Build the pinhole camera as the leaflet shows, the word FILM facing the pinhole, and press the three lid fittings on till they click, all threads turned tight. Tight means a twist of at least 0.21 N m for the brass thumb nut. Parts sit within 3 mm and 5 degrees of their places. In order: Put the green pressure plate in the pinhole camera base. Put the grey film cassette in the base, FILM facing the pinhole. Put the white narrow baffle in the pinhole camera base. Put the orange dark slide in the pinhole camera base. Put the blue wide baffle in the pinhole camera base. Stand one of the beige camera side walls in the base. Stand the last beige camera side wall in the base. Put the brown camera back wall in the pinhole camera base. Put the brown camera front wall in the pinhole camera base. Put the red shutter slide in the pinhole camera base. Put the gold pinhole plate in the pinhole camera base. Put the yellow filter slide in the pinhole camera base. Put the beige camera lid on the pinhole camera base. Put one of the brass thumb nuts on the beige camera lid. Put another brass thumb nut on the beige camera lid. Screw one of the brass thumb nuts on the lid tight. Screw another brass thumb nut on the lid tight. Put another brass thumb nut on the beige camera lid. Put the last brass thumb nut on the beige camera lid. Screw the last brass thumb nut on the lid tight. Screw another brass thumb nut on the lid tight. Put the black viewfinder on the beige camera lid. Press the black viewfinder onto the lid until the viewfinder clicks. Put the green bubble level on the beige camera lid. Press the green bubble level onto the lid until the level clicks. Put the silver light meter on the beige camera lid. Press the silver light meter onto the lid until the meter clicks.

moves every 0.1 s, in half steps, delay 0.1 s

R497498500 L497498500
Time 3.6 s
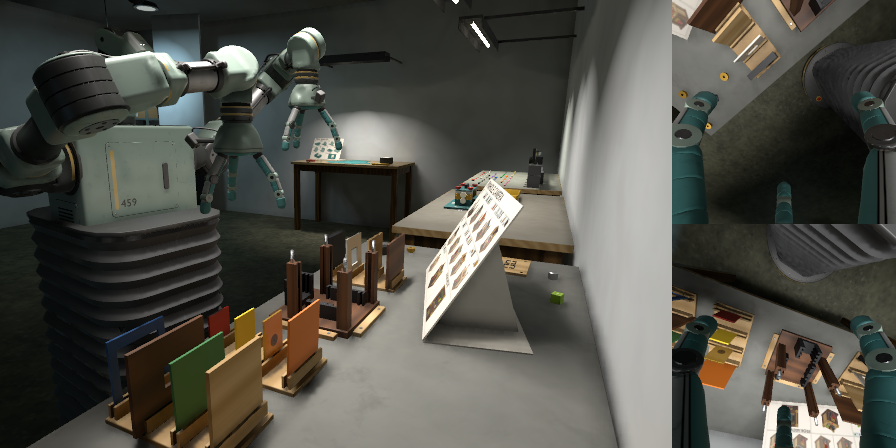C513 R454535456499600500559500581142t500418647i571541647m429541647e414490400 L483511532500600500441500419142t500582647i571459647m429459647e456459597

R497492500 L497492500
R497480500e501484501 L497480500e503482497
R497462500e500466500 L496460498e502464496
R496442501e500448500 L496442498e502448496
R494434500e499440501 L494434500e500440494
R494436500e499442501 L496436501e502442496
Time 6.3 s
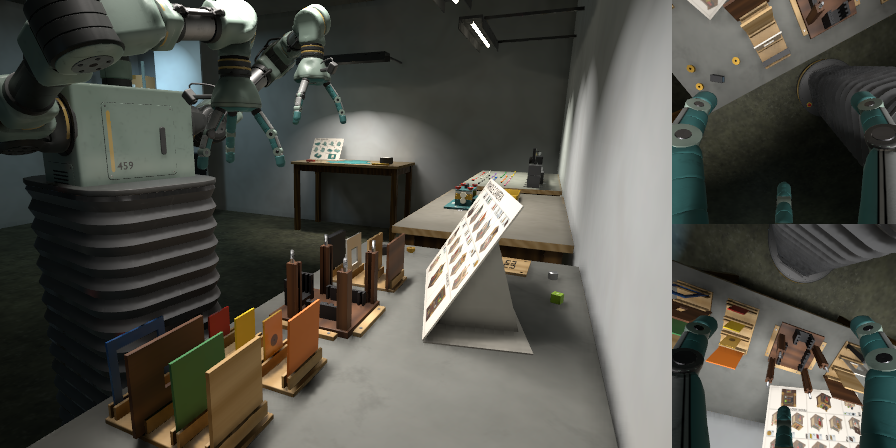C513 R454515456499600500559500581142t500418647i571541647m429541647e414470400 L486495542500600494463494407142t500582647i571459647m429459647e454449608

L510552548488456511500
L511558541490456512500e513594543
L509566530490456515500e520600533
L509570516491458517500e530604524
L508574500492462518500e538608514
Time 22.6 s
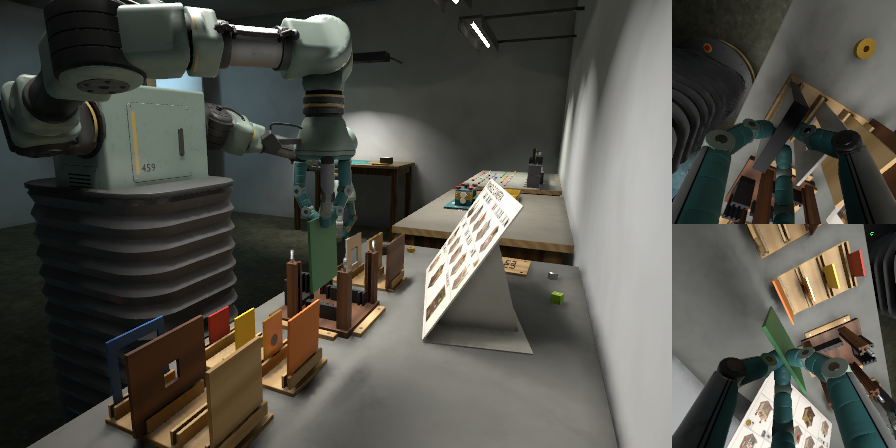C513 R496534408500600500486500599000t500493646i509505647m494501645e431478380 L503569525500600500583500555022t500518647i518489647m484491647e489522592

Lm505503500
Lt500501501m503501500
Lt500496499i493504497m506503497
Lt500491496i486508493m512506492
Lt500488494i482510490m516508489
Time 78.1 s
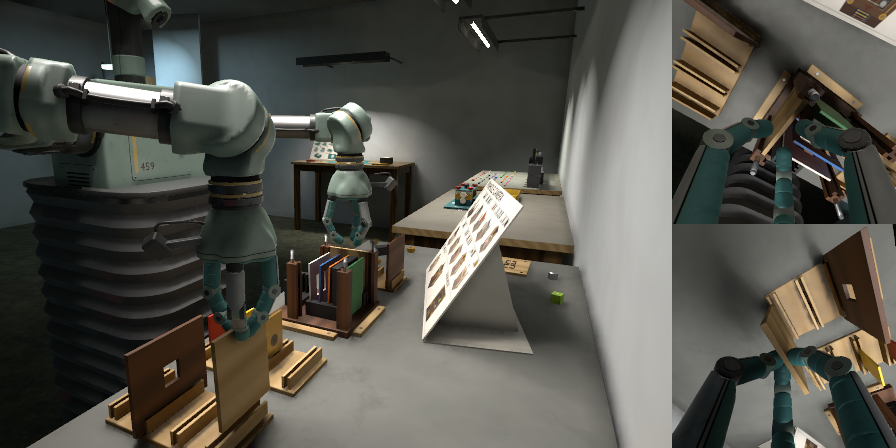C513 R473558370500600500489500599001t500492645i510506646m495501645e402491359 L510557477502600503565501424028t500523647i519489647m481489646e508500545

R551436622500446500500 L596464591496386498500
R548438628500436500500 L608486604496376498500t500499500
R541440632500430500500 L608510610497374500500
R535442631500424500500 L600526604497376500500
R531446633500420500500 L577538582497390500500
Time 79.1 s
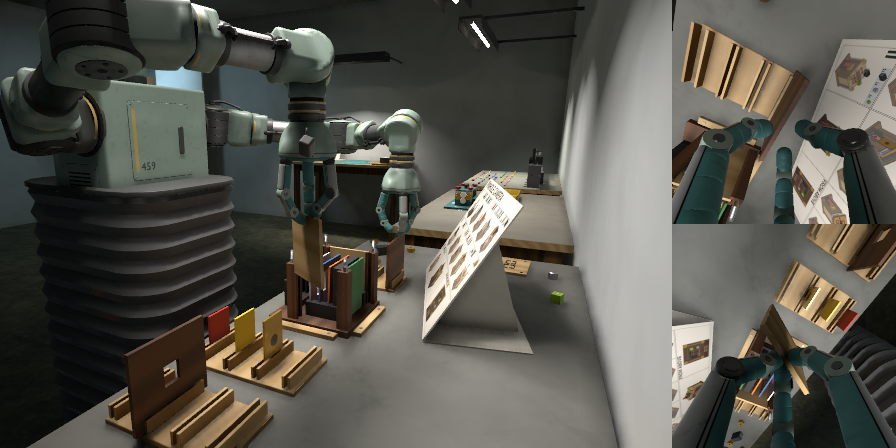C513 R490534424500600500408500540001t500492645i510506646m495501645e430474381 L540560506499600500585500553028t500522647i519489647m481489646e504506566

R519478619500426500500
R515494598501440499500
R508518561501462499500
R501532527
R497528506
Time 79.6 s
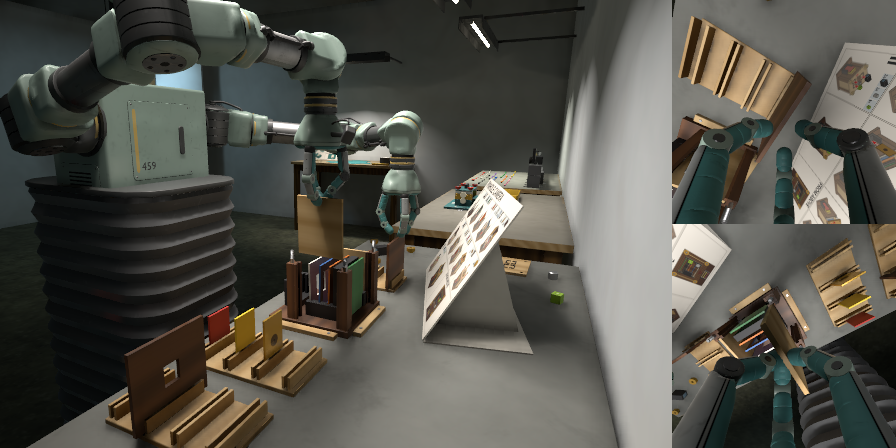C513 R494533446500600501400500495001t500492645i510506646m495501645e442470397 L541561506500600500583500556028t500522647i519489647m481489646e504507566

hold
R496502498
hold
hold
hold
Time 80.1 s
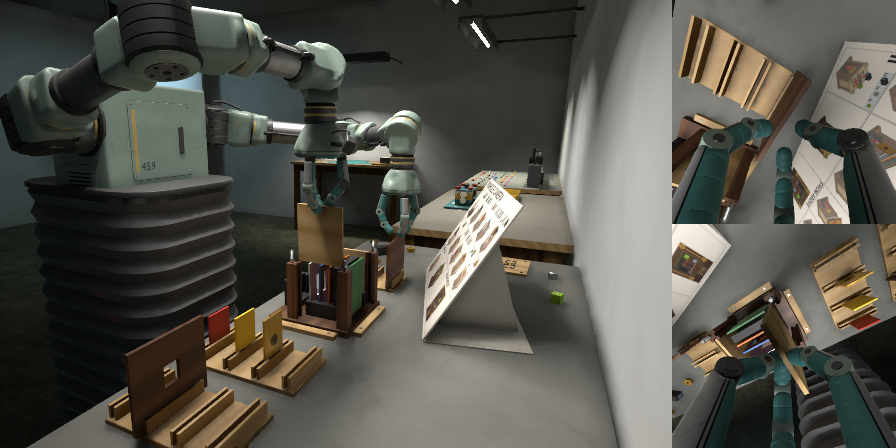C513 R494536446500600501400500494001t500492645i510506646m495501645e443472397 L541561506500600500583500555028t500522647i519489647m481489646e504507566

R497498497
R496498493 L494496497
hold
L494496497
hold
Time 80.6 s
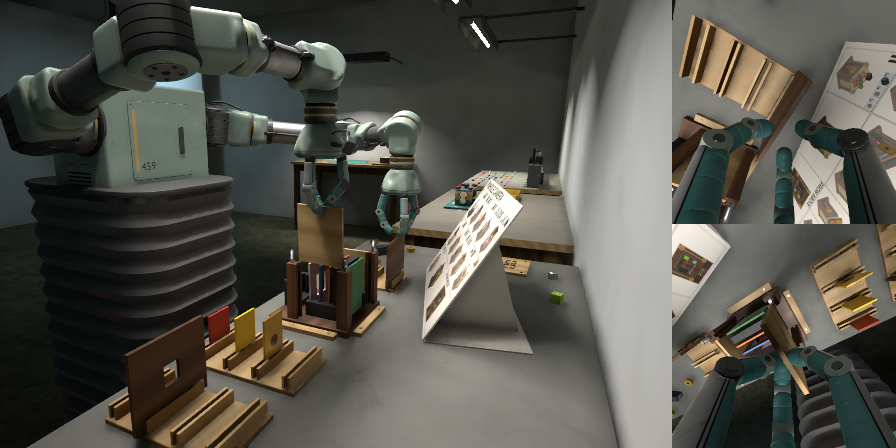C513 R494536446500600501400500494001t500492645i510506646m495501645e442472396 L540561506500600500583500555028t500522647i519489647m481489646e504507566

hold
R494498503496496501500 L496510501499500499500
R493500507491492503500 L496522504499502499500
L496532504
L497532503
L497520500
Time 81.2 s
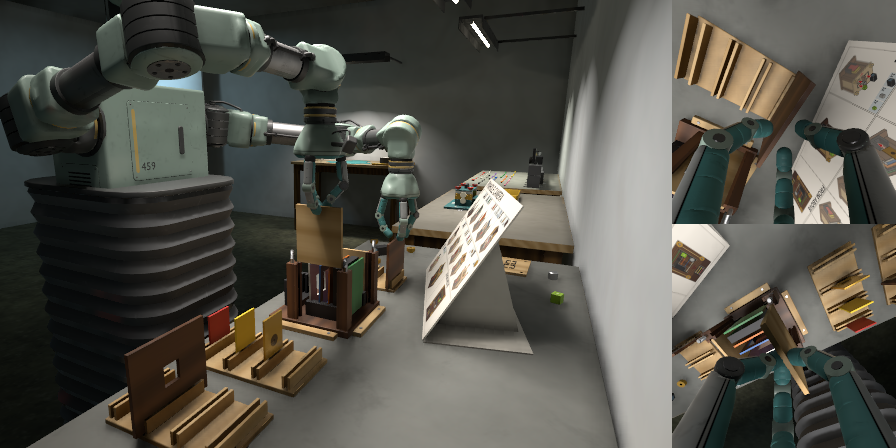C513 R493536446499600497400499491001t500492645i510506646m495501645e443471399 L540564506500600500584500555028t500522647i519489647m481489646e504509567

L496510498
hold
Lt500495500i496502500m503502500
Lm504502500
Lt500494500i496502500
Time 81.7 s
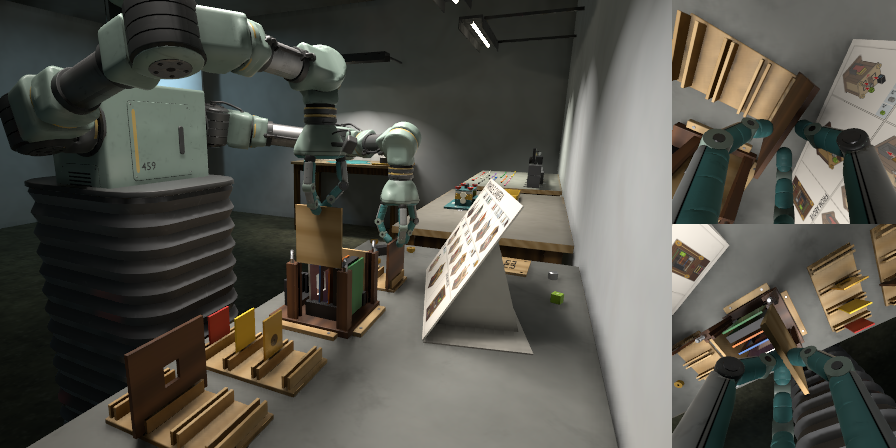C513 R493536446499600497400499491001t500492645i510506646m495501645e443471399 L540567506500600500584500555027t500521647i519490647m481489646e504510567

Lt500494500i496502500m504502500
Lt500495500i496502500m504502500
Lt500494500i496502500m504502500
Lt500494500i495503500m504502500
Lt500494500i495503500m504502500
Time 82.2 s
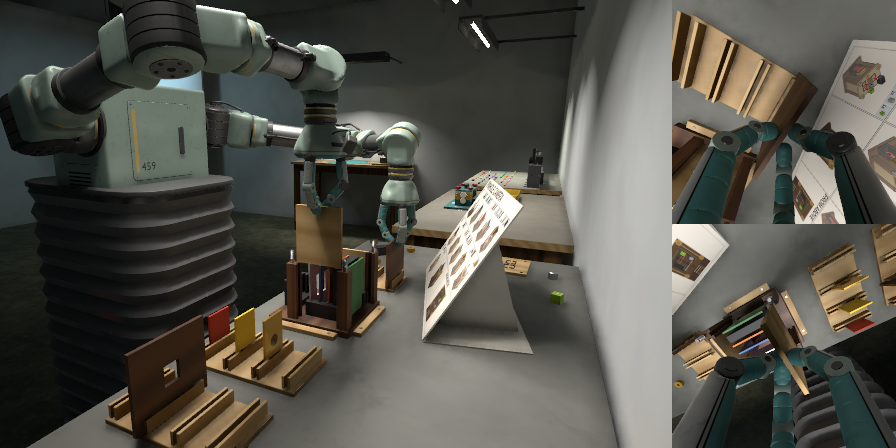C513 R493536446499600497400499491001t500492645i510506646m495501645e443471399 L540567506500600500584500555012t500512647i513493647m487492647e504510567

Lt500500499i500500499m504502500
Li500500499m504502500
Lm505503500
Lm505503500
Lm505503499
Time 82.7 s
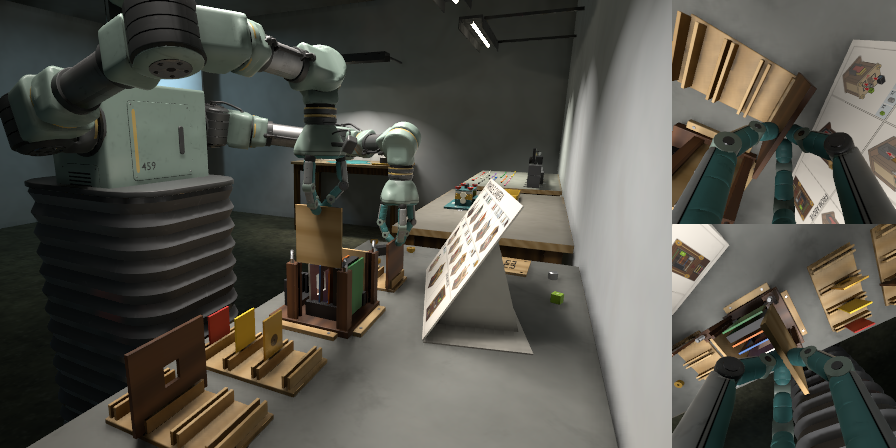C513 R493536446499600497400499491001t500492645i510506646m495501645e443471399 L540567506500600500584500555008t500511646i513492647m491495647e504510567

L497496500t500493496i489506494m510505493
Lt500485492i479512487m518510486
Lt500480488i473516480m524513479
hold
hold
